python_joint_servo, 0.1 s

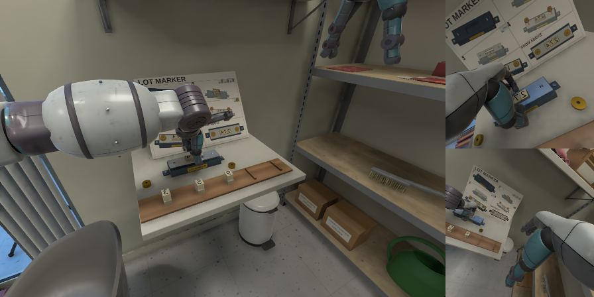R joints 149 75 -66 113 -89 101 -142, 593 -407 371, 0 0 -100, 100 0 0, 119, tips 21 -14 152, 30 130 154, 6 130 155. L joints 132 19 -94 96 57 -83 88, 822 -94 32, 1 -3 -100, -99 -13 -1, 24, tips 24 -28 134, 25 -87 136, 9 -56 78. Torso joints 274. Camera 266 -27 397, 82 -26 -51, -30 -96 0
right.servo_j([2.603, 1.308, -1.145, 1.980, -1.557, 1.766, -2.482])
right.gripper.move(0.119)
right.move_thumb(0.021, -0.014, 0.152)
right.move_index(0.030, 0.130, 0.154)
right.move_middle(0.006, 0.130, 0.155)
left.servo_j([2.296, 0.340, -1.639, 1.675, 0.997, -1.446, 1.533])
left.gripper.move(0.024)
left.move_thumb(0.024, -0.028, 0.134)
left.move_index(0.025, -0.087, 0.136)
left.move_middle(0.009, -0.056, 0.078)
torso.move(0.274)

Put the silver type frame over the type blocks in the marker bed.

left.servo_j([2.290, 0.341, -1.642, 1.678, 0.989, -1.444, 1.538])
left.gripper.move(0.008)
left.move_thumb(0.024, -0.033, 0.132)
left.move_index(0.026, -0.080, 0.134)
